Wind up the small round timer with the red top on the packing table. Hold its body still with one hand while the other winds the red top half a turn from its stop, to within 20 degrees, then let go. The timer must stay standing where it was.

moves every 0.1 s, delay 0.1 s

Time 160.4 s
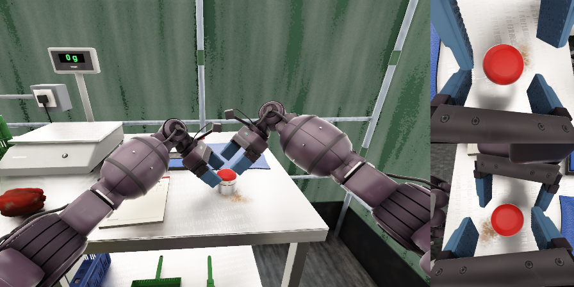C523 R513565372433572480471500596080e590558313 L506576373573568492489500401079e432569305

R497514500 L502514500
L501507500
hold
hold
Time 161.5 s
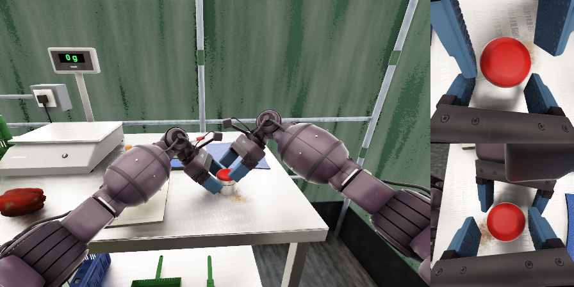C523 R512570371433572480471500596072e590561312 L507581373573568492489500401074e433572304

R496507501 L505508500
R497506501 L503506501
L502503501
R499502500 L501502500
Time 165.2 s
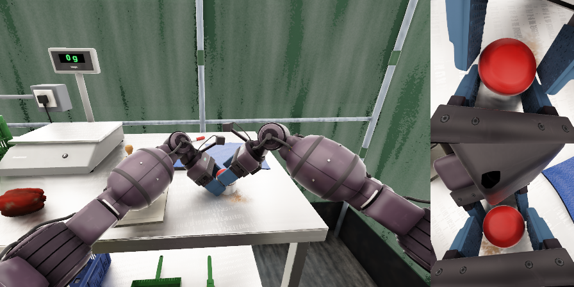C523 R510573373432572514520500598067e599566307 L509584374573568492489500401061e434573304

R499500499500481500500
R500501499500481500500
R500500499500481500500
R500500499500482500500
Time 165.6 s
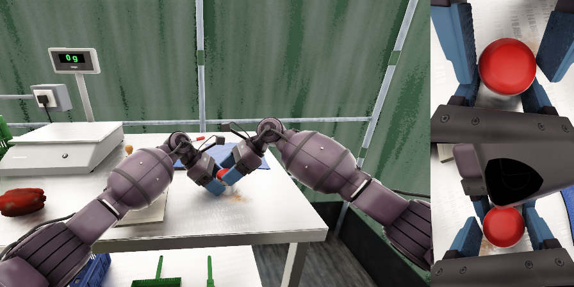C523 R510573372431572495492500600067e594564310 L509584374573568492489500401061e434573304

R500500500500485500500
R500501500500491500500
R500500500
hold
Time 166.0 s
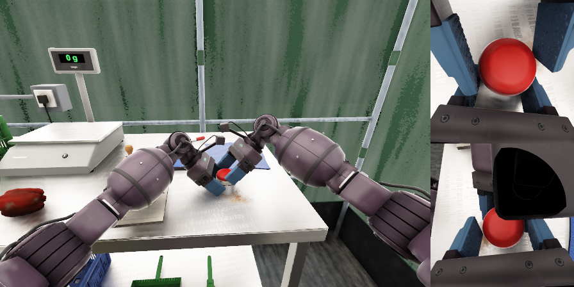C523 R510573372433572480471500596067e589562312 L509584374573568492489500401061e434572304

R501500500500500500485
hold
hold
R500500501
hold
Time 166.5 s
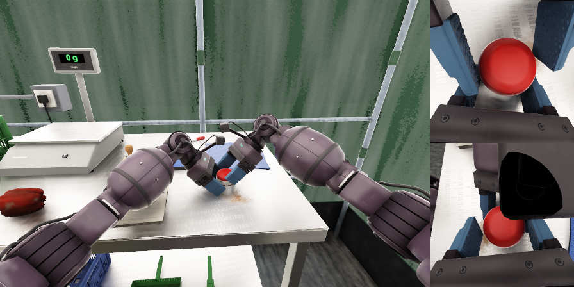C523 R510573372433572480471500596063e589562312 L509584374573568492489500401061e434573304

hold
R500500500499501500500
R500500500500508500500
R500500501500515500500
R500501501500519500500e514510492
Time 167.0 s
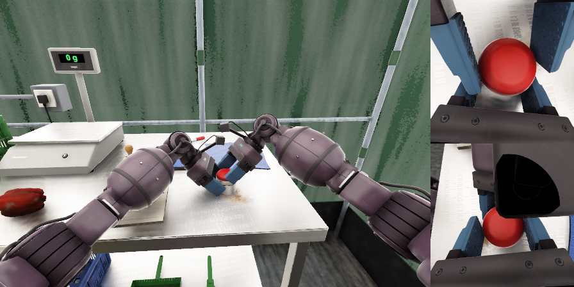C523 R510573372433572482474500597061e590562312 L509584373573568491488500401061e434572303

R500501501499520500500
R500501501500520500500
R500501501500520500500
R500501501500520499500
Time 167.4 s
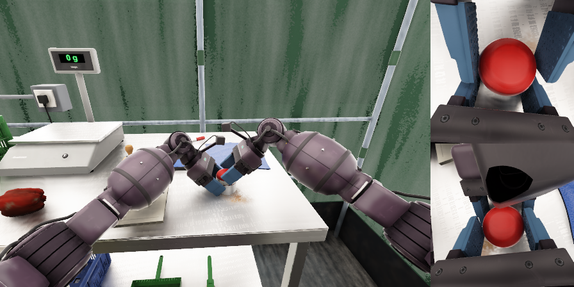C523 R510573372430571501502500600061e596565308 L509584374572568491488500401061e434572304

R500501501499520499500
R500501501500520500500
R500501501500520500500
R501501501500518500500
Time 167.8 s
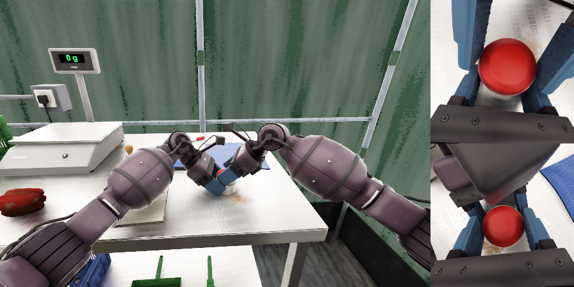C523 R510573373434572521530500596061e601566306 L509584374572568491488500401061e434572304

R500501501500515500500
R500501501500509500500
hold
hold
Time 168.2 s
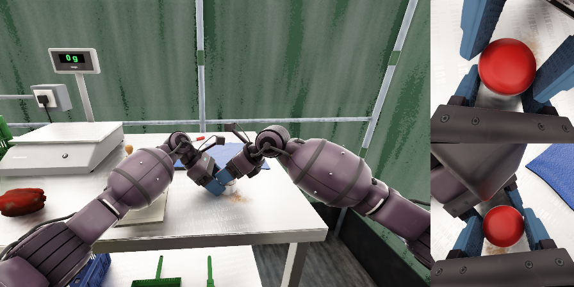C523 R510573373439572534549500587061e602567305 L509584374573568491488500401061e434572304

R500501500500501500510
R500501500500501500506
hold
hold
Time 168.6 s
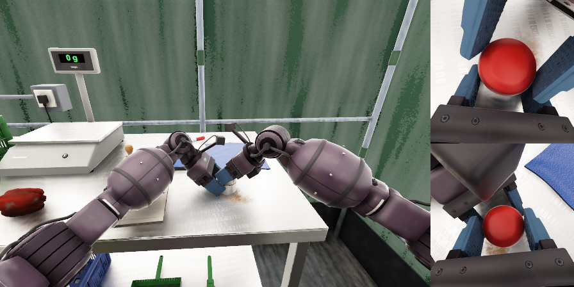C523 R510573373439571535549500587061e603567305 L509584373572568491488500401061e434572304

hold
R500499501
R500499501500499500500
R500500500500492500500
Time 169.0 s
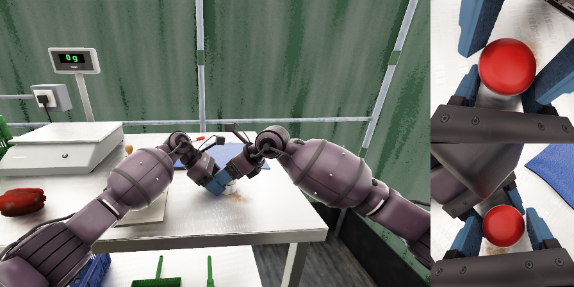C523 R510573373439572535549500587067e603567305 L509584373573568492489500401061e434572304

R500500500500485500500
R500500500500482500500
R500500499499481500500
R499501499499480500500
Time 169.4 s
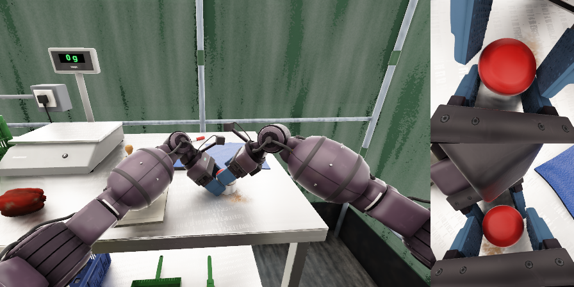C523 R510573373434572522531500595067e602566306 L509584373573568492489500401061e434573304

R499501499500480500500
R500501499500481500500
R501500499500481500500
R500500499500481500500
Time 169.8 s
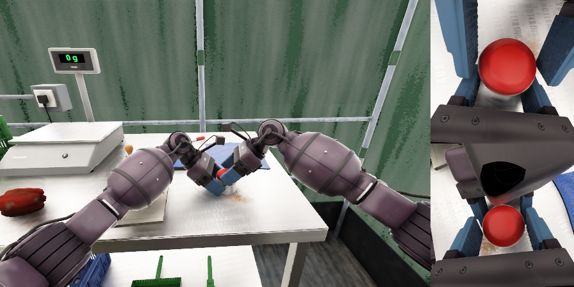C523 R510573372430572502503500600067e598565308 L509584374573568492489500401061e434573304

R499500499500481500500
R500501499500482500500
R500500500500485500500
R501501500500491500500
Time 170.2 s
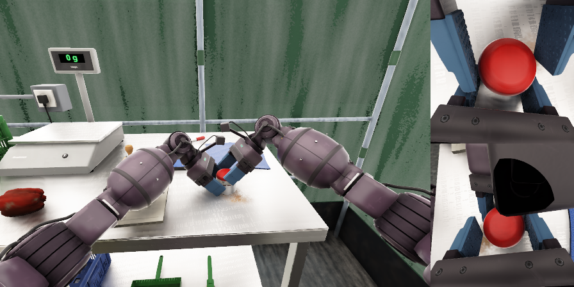C523 R510573372432572484476500597067e592562311 L509584373573568492489500401061e434573304

R500500500
hold
R500500501500500500485
hold
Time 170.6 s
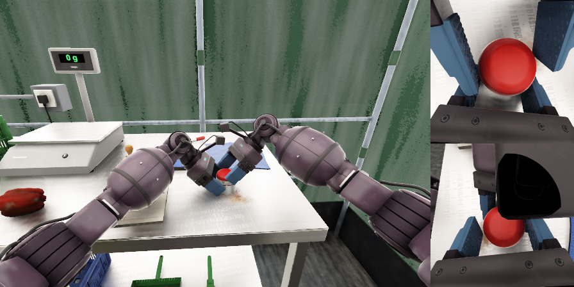C523 R510573372433572480471500596067e590561312 L509584374573568492489500401061e434573304

hold
hold
hold
hold
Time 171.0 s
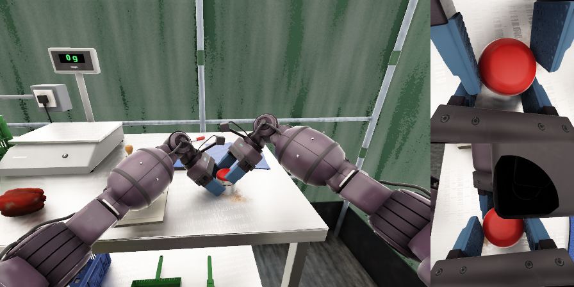C523 R510573372433572480471500596060e589561312 L509584374573568492489500401061e434573304

R500500500500502500500
R500500500500508500500
R500501501500515500500
R500501501500519500500e514510492
R500501501500520500500
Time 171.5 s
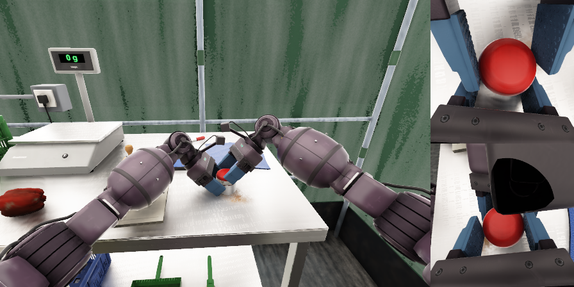C523 R510573372431572487481500598060e592562311 L509584374572568491488500401061e434572304

R500501501500519500500
R500501501500519500500
R500501501500520499500
R500501501499520499500
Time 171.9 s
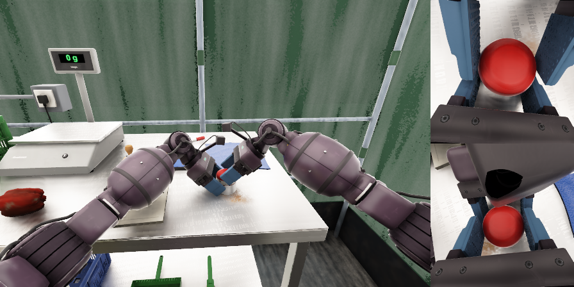C523 R510573373430571506508500600060e598565308 L509584374572568491488500401061e434572304

R500501501499520500500
R501501501500519500500
R501501501500518500500
R501501501500516500510
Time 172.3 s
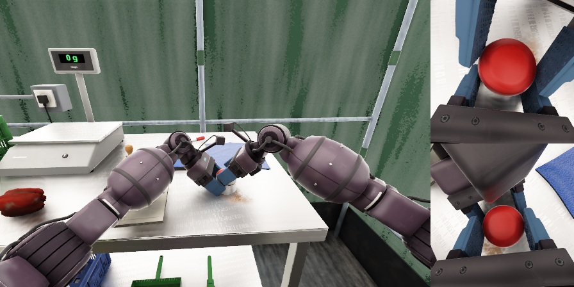C523 R510573373435572525536500593060e602566306 L509584374572568491488500401061e434572304

R500501501500510500507
hold
hold
R500500500500498500500
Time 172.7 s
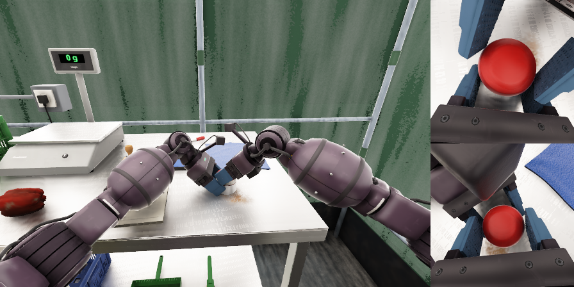C523 R510573373439571535549500587070e603566305 L509584373573568491488500401061e434572304

R500499500500492500500
R500500500500486500500
R499500499500482500500
R500500499500481500500
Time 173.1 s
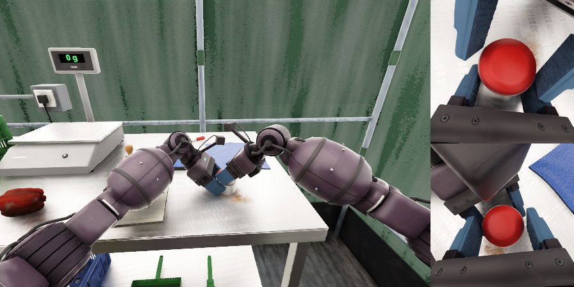C523 R510573373436572528540500592067e602566306 L509584373573568492489500401061e434573303

R500500500500480500500
R500500500500480500500
R499500499499481500500
R500500499500481500500
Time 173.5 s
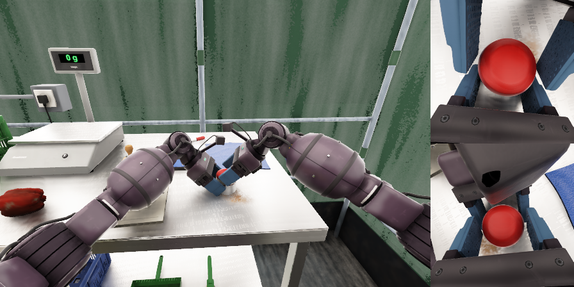C523 R510573373431572509513500599067e599564308 L509584373573568492489500401061e434573304

R500500499500481500500
R500501499500481500500
R500501500500483500500
R500500500500485500500
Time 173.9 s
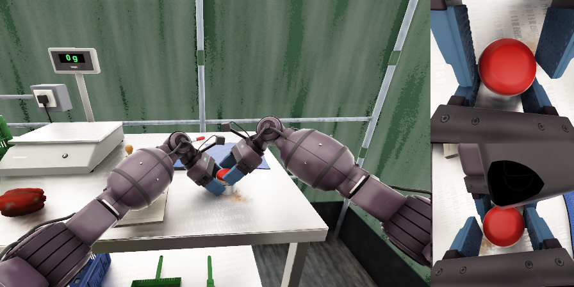C523 R510573372431572490485500599067e594562311 L509584373573568492489500401061e434573303

R500500500500491500500
hold
hold
R500501500500500499485
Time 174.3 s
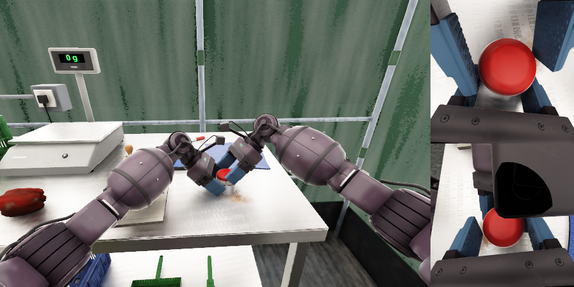C523 R510573372433571480471500596067e590561312 L509584374573568492489500401061e434573304

hold
hold
hold
R500500500500501500500
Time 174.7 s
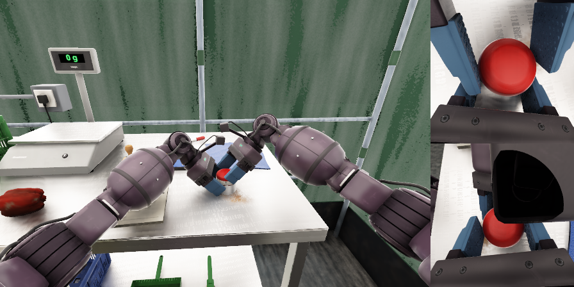C523 R510573372433572480471500596061e590561312 L509584373573568492489500401061e434573304

R500500500500508500500
R500500501500515500500
R500500501500519500500
R500500501500519500500
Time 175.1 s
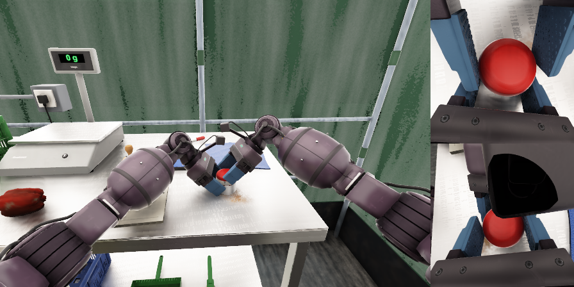C523 R510573372431572489484500599061e592562311 L509584373572568491488500401061e434572304

R500500501500520500500
R501500501500520500500
R501500501500520500500
R501500501500520500500
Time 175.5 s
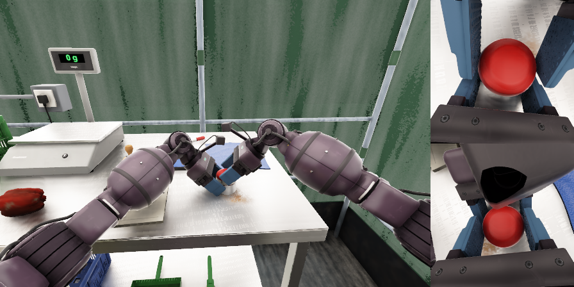C523 R510573372431572509512500599061e599563308 L509584373572568491488500401061e434572304

R501500501500520500500
R501500501500519500500e507504496
R501501501500518500500
R501501501500515500500
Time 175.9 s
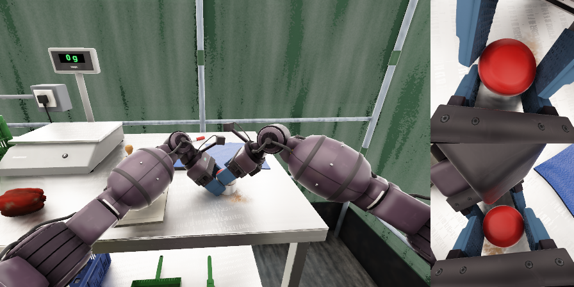C523 R510573373436572527539500592061e603564306 L509584373573568491488500401061e434572304

R501500501500509500500
hold
hold
R500500500500501500510 L500501501500499500511
R500500500500501500507
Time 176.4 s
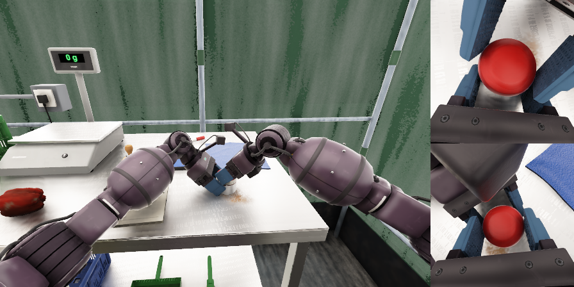C523 R510573373439572534548500588061e604565305 L509584373572568491488500401061e434572304

hold
L500501500
hold
hold
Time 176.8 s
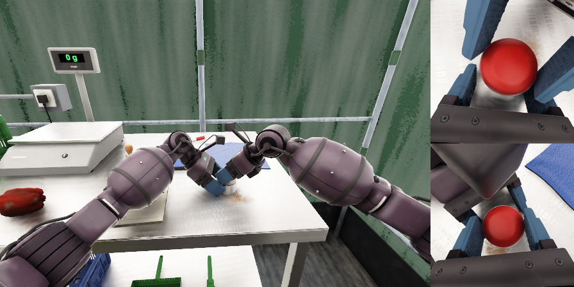C523 R510573373439572534549500587061e604565305 L509584373573568492489500401072e434572304

R501500500 L500500499
R504495498 L496497500
R508488496500500500526 L491492500500500500522
R514477491 L482483501
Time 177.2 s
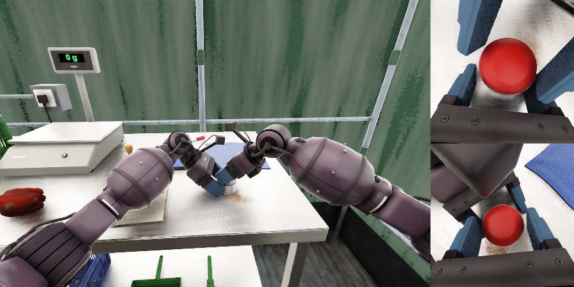C523 R511572372439572534549500587068e604564305 L508583373572568492489500401072e434572303

R519470486 L476477500
R522465483 L472472499
R524463481499500500500 L471469497e482492500
R523463480 L471467496e483491499
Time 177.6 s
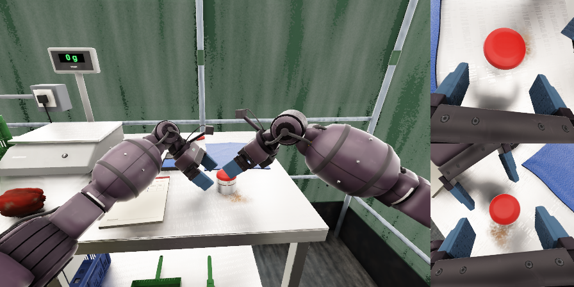C523 R518561367439571535549500587094e611559303 L499575373572568492489500401094e427569304

R522466479 L474468495
R517472483 L479473495
R512481487 L485481496
R506491494 L492491498
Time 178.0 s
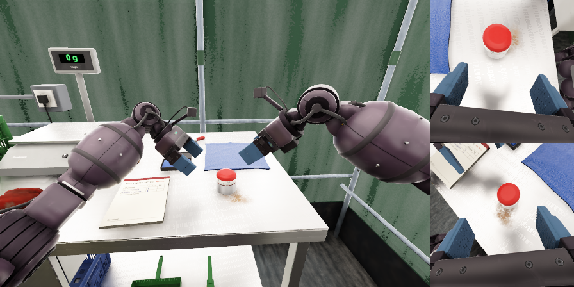C523 R527547359439572534549500587094e620552300 L488561372573568492489500401094e420565304

hold
hold
hold
hold
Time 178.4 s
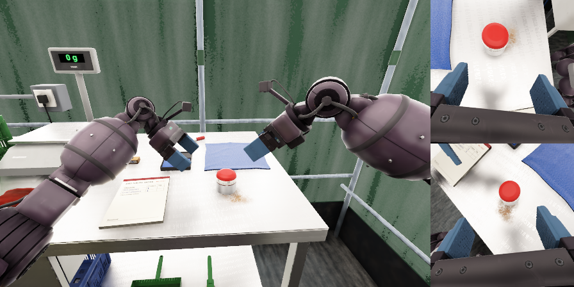C523 R529544357439572534549500587094e621550299 L486559371573568492489500401094e419564304

hold
hold
hold
hold
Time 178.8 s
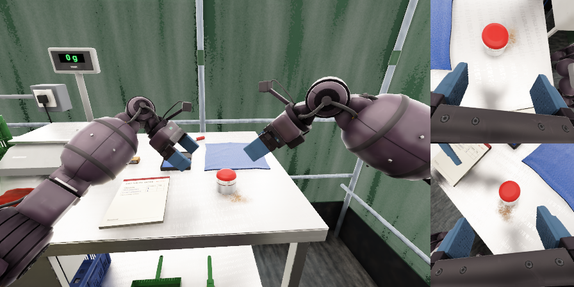C523 R529544358439572534549500587094e621550299 L486559371573568492489500401094e419564304

hold
hold
hold
hold
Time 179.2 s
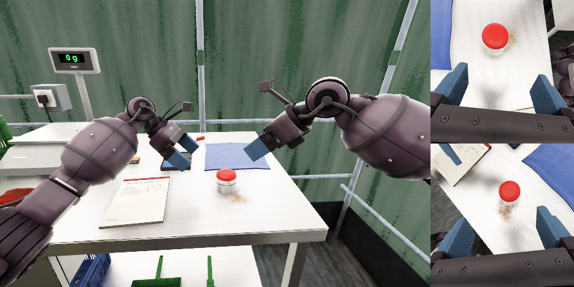C523 R529544358439572534549500587094e621550299 L486559371573568492489500401094e419564304

done
